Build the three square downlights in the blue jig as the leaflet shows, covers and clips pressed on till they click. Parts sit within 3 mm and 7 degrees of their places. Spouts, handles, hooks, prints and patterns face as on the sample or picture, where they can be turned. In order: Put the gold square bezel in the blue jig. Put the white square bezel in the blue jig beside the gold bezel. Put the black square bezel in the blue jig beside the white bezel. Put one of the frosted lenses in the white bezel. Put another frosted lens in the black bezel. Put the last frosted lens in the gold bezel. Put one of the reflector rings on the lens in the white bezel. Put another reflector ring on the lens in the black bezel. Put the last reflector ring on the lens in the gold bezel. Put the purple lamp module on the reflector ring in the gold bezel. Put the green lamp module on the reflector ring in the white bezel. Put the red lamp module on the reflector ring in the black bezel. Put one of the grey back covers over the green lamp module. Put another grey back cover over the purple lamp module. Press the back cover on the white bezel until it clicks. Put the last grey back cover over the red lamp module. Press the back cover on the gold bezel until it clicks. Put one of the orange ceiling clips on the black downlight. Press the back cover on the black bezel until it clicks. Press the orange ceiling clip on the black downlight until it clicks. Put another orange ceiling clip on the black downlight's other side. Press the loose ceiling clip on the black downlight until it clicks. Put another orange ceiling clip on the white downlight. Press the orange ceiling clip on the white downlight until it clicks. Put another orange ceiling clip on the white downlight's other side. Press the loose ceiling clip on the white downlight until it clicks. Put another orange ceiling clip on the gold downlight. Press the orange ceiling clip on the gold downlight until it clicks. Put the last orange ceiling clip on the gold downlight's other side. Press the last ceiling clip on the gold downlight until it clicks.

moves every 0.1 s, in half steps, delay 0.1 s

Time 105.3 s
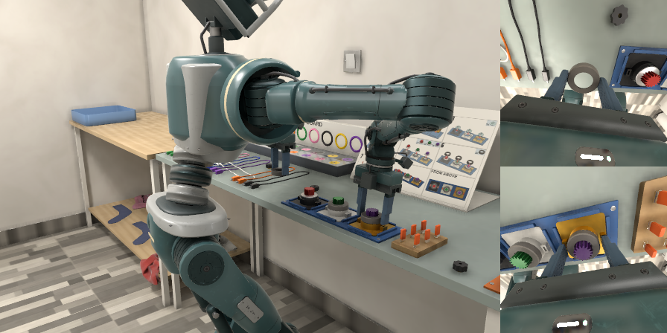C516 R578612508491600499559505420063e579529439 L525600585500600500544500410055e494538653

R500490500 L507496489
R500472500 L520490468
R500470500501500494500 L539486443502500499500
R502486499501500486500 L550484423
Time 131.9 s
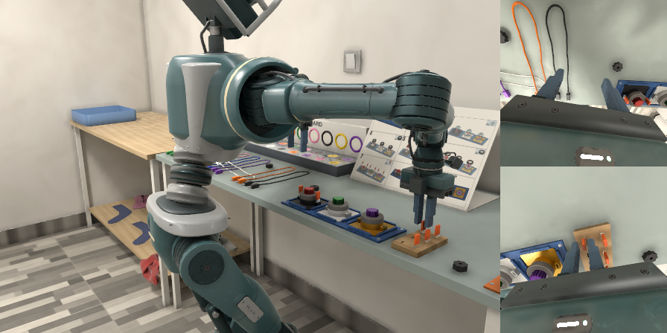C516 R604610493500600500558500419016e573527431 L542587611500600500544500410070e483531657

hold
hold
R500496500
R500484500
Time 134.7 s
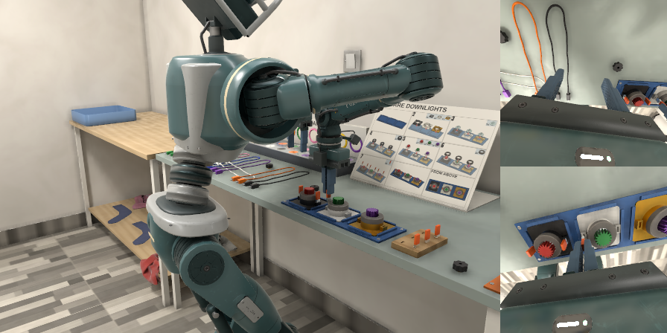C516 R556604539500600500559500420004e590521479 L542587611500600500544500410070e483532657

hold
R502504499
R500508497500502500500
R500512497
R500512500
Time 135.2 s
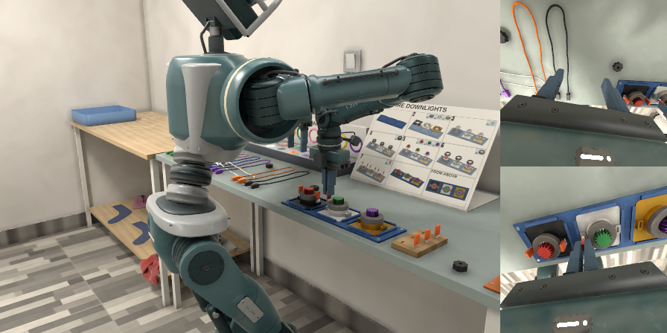C516 R556605539500600500559500419004e590521479 L542587611500600500545500410070e483532657

R501514502
R500516500
hold
hold
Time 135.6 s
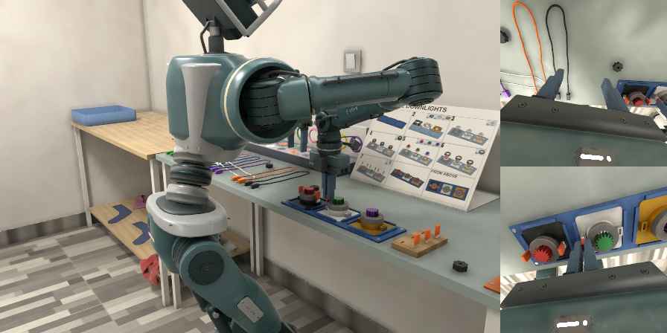C516 R556608539500600500559500419004e590523479 L542587611500600500545500410070e483532657

hold
R500504500500500500510
R500504500500500500508
hold
hold
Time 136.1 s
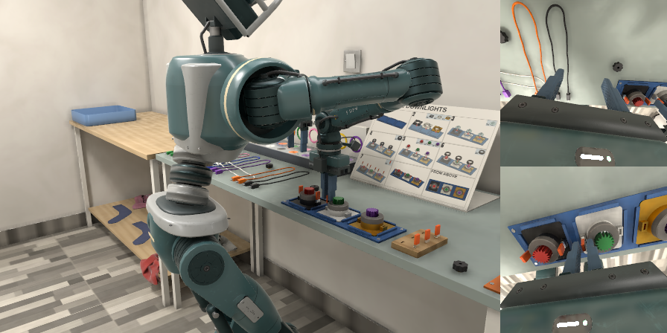C516 R556608539500600500559500419014e590524479 L542587611500600500545500410070e483532657

R500490500
R500474500
R497474505
R490488513
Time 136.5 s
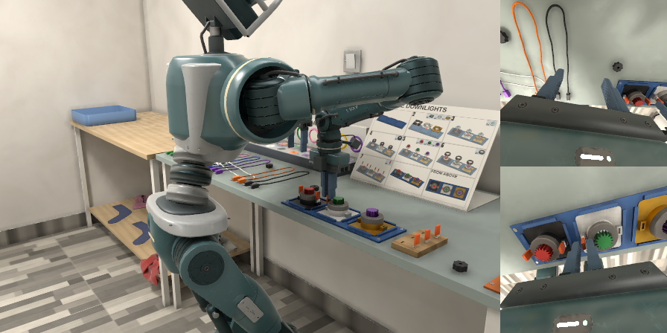C516 R556606539500600500559500419012e590522479 L542587611500600500544500410070e483532657

R490504516
R494516508
R498524501
R500530500
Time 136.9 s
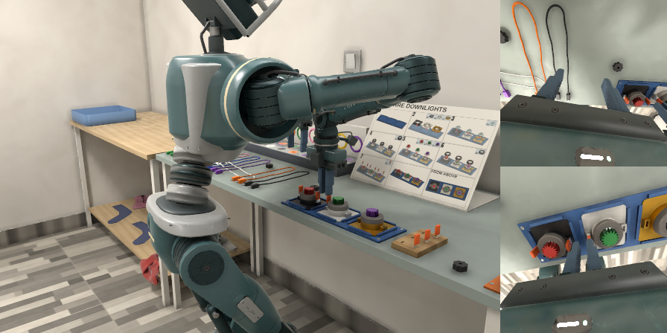C516 R554605542500600500559500419013e590522482 L542587611500600500545500410070e483532657

R500534497
R500536497
R500522497
R500500497
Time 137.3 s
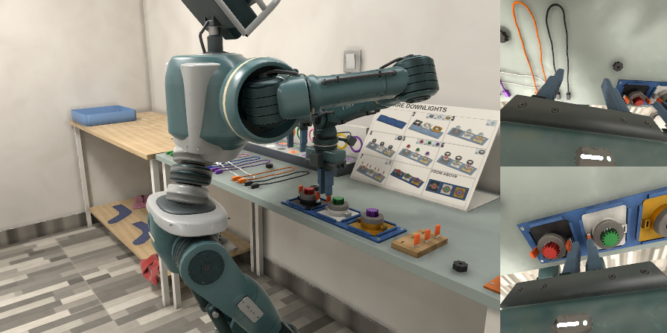C516 R554605542502600499559499419013e590522483 L541587611500600500544500410070e483532657

R505482491503500503504
R514466479
R530462458e493472431
R549472437e487478402
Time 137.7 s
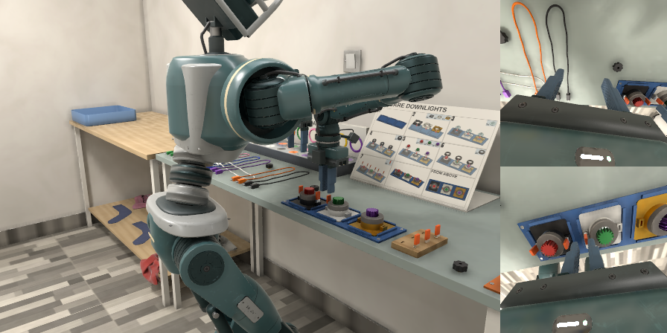C516 R556602539500600500559500419017e590521478 L542587611500600500544500410070e483532657

R560480422e479490386
R563486415e469498383
R564490414e461506389
R563494415e455508395
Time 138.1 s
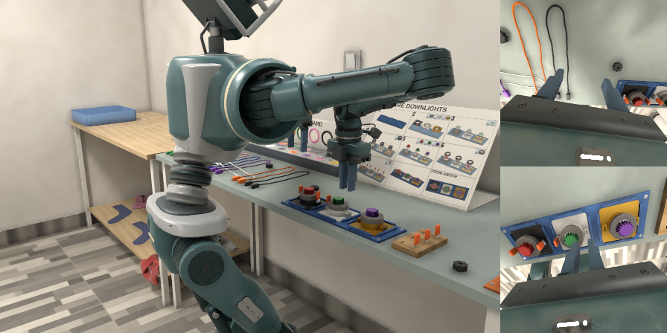C516 R568597524500600501559501419017e585518455 L542587611500600500544500410070e483532657

R565498416
R564502417
R564504417
R563510415
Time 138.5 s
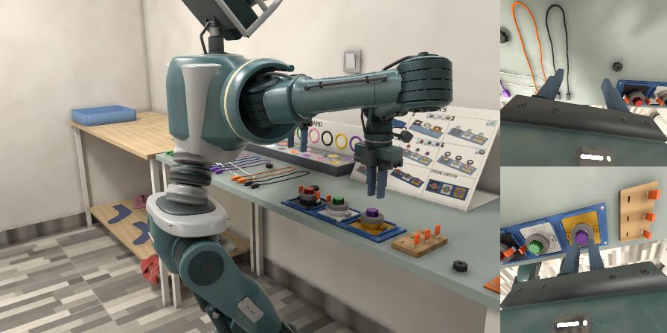C516 R581596506500600501559501419017e575521434 L542587611500600500544500410070e483532657

R563516415
R562522418
R556524429
R543524445
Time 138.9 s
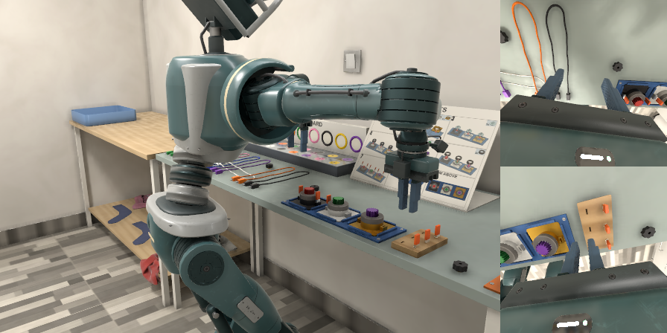C516 R595600488500600501559501419017e565527421 L542587611500600500545500410070e483532657

R526520466
R511512486
R503506497
hold
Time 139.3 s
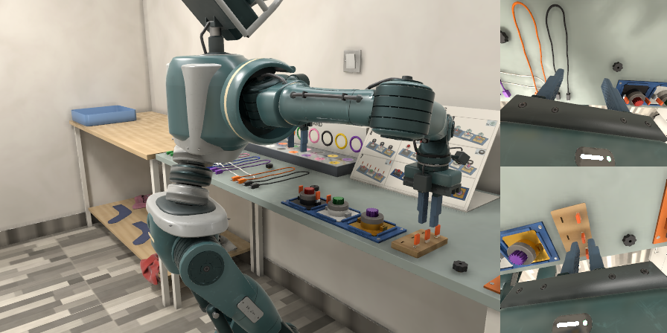C516 R601604480500600500559500419017e562529419 L542587611500600500545500410070e483532657

hold
hold
R501508502500502500500
R501516504
R500522503
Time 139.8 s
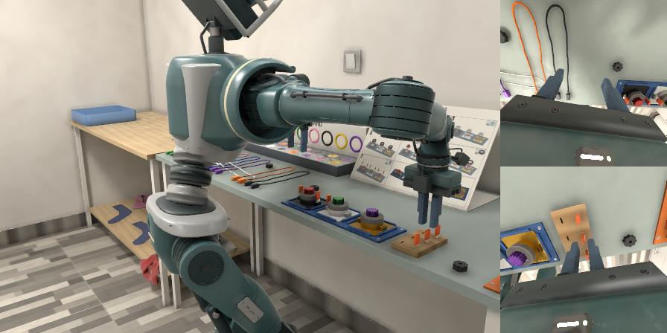C516 R602605480500600500558500419017e562529419 L542587611500600500544500410070e483532657

R500522500
R502518499
R500512500
hold
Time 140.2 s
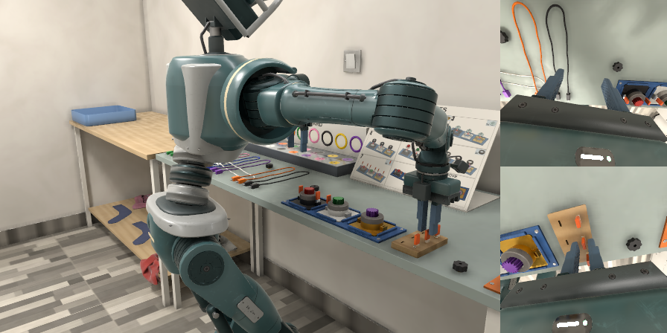C516 R602609480500600500558500419017e563529420 L542587611500600500544500410070e483532657

hold
R500500500500500500483
hold
hold
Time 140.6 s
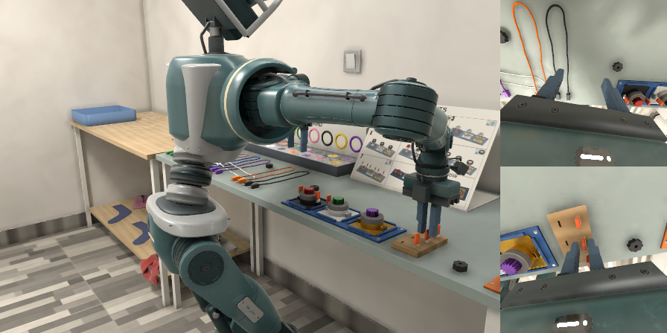C516 R601610480500600500558500419013e564529420 L542587611500600500544500410070e483532657

hold
R500498500
R500484500
R500468500
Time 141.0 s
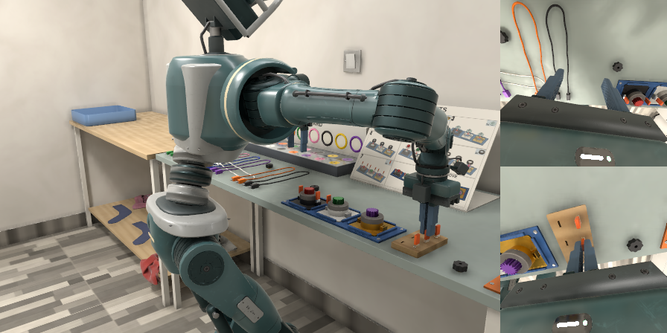C516 R602610480500600500558500419004e564529420 L542587611500600500544500410070e483532657

R498454501
R497444505
R480440526
R462442549
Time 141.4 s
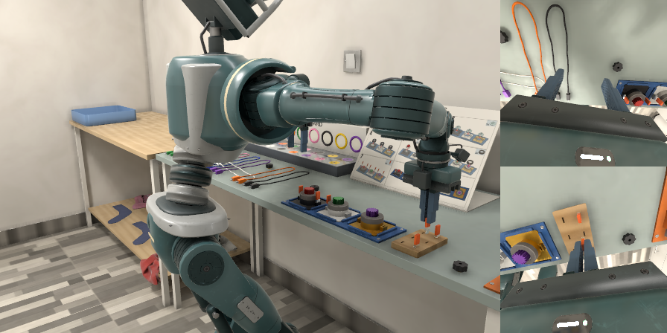C516 R601600481500600500558500419004e562529419 L542587611500600500544500410070e483532657

R446458567
R440474578
R438486582500498503500e545472546
R438494582
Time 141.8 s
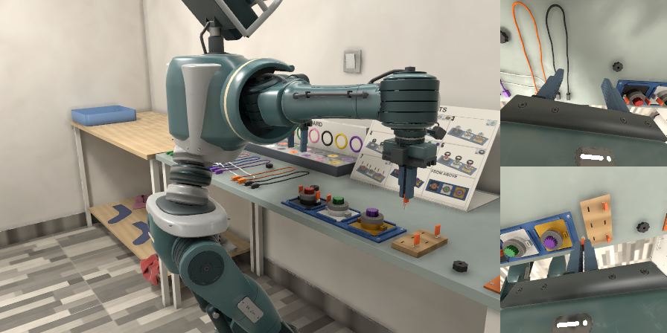C516 R591591494501600500558500419004e567525424 L542587611500600500545500410070e483532657

R436500583500498500500
R433506583
R436512583e551482585
R441518579e546486591
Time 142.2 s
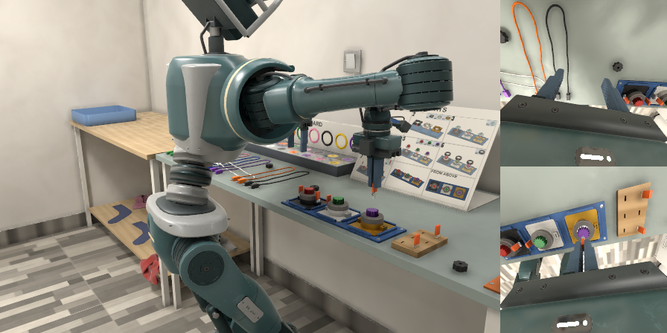C516 R577590511500600499559499419004e578520438 L542587611500600500544500410070e483532657

R456530559e535500575
R472544536503498500500e522516549
R489552514
R498550504
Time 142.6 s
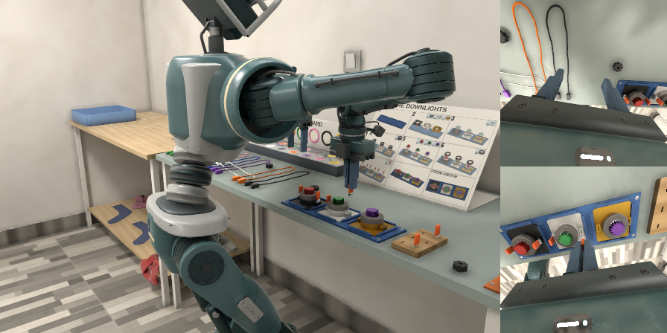C516 R567597524500600500560500420004e586520455 L542587611500600500544500410070e483532657

R501530502
R500512500
hold
hold
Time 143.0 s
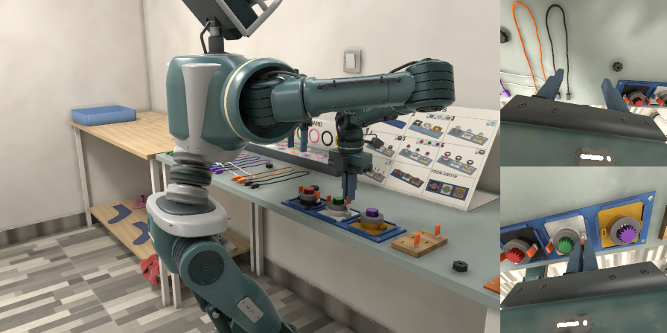C516 R567604525500600500560500420004e587524457 L542587611500600500544500410070e483532657

hold
R499504498500502500500
R497508497500504500500
R499510498
R503512500
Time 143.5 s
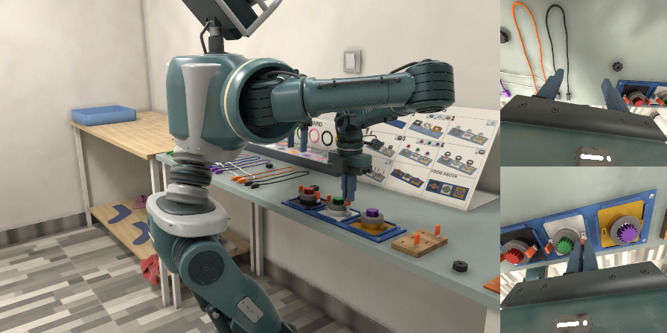C516 R566605524500600500559500419004e587524457 L542587611500600500545500410070e483532657

R501516502
R500516500
R500510500
hold
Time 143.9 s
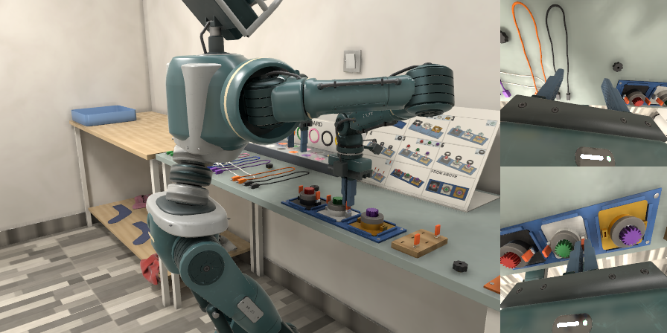C516 R566608524500600500558500419004e587526457 L542587611500600500545500410070e483532657

hold
R500502500500500500510
R500502500500500500508
hold
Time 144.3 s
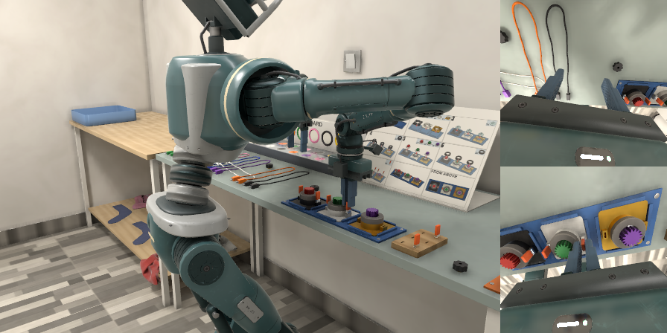C516 R566608524500600500558500419013e587526457 L542587611500600500545500410070e483532657

hold
R499492498
R499476498
R503474495
R510486487
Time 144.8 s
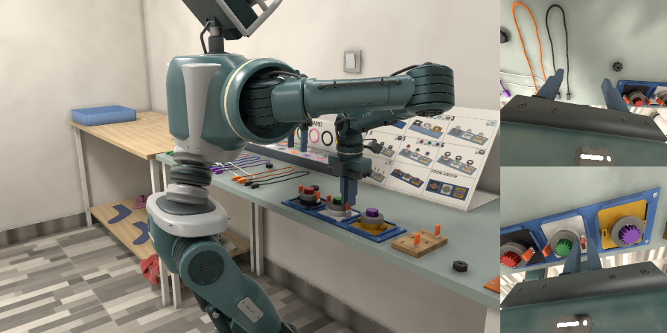C516 R566606524500600500558500419012e587525457 L542587611500600500544500410070e483532657

R511504486
R506516492
R503524497
R502530499
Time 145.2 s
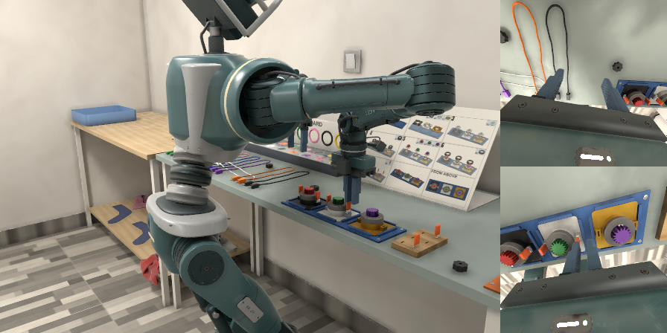C516 R568605522500600500559500419012e586525454 L542587611500600500544500410070e483532657

R502534499
R502534499
R502522499
R503500497e501490504
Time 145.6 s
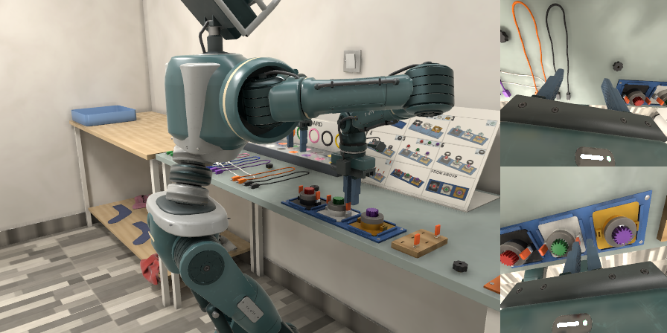C516 R568606522500600501559501419012e586525453 L541587611500600500544500410070e483532657

R505480491497500500505
R511464478
R523464455
R537474428
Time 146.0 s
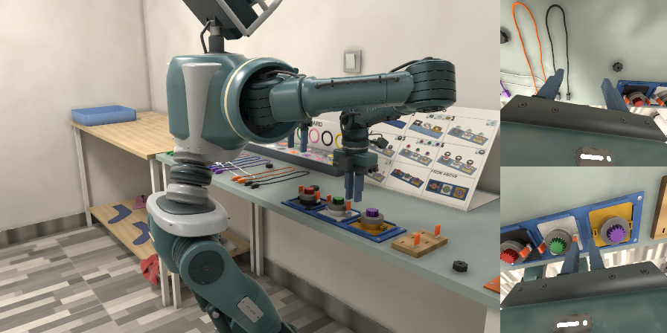C516 R569602520500600500559500419017e584522451 L542587611500600500545500410070e483532657

R544486412
R548492407
R549498408
R549502408
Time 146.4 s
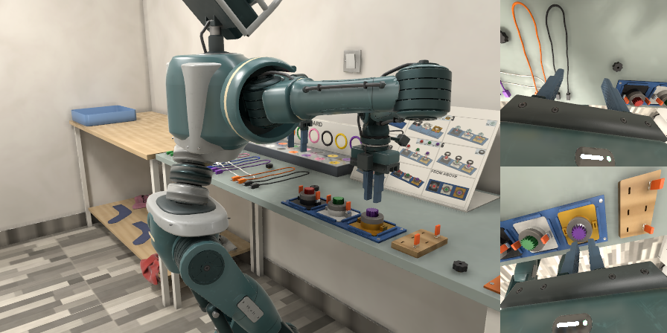C516 R578598503500600501559501419017e573524430 L542587611500600500544500410070e483531657

R548508410
R548516410
R542522419
R532524438
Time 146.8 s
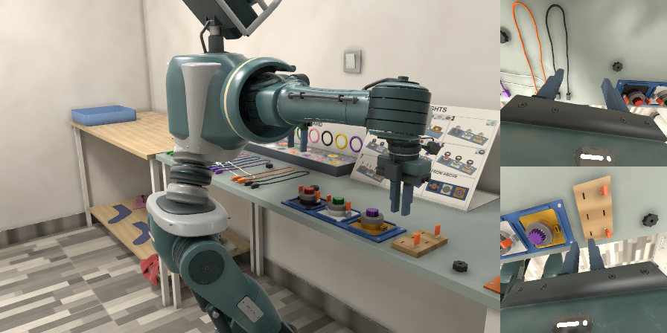C516 R589599483500600501559501419017e558529416 L542587611500600500545500410070e483531657

R521520462
R509514482
hold
R501502502500502500500
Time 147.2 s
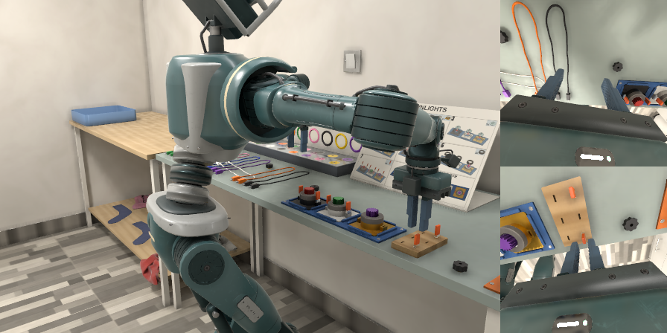C516 R593604474500600500559500419017e554531413 L542587611500600500545500410070e483531657

hold
hold
hold
R498508501
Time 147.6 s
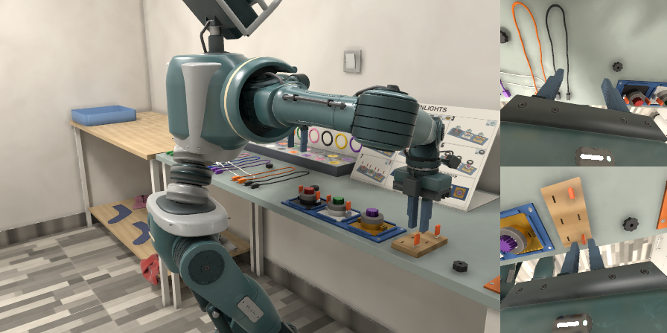C516 R594604474500600500558500419017e554531413 L542587611500600500545500410070e483531657

R498516501
R500522500
R500524500
R500518500
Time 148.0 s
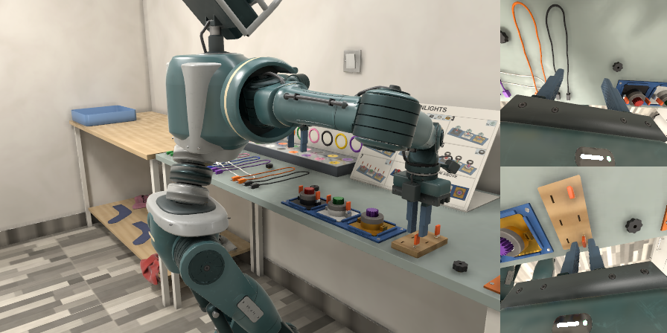C516 R593608474500600500558500419017e554532413 L542587611500600500544500410070e483531657

R500512500
hold
hold
R500500500500500500483
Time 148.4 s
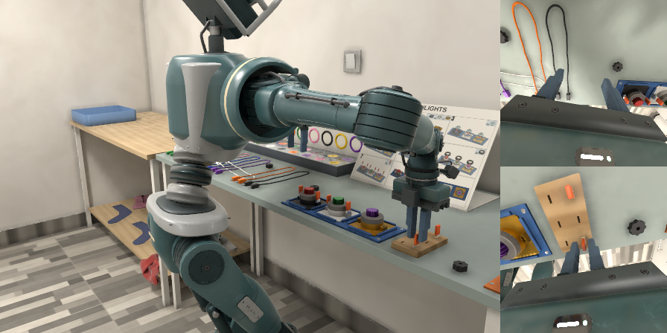C516 R593610474500600500558500419017e555532414 L542587611500600500544500410070e483531657

hold
hold
hold
R500496500
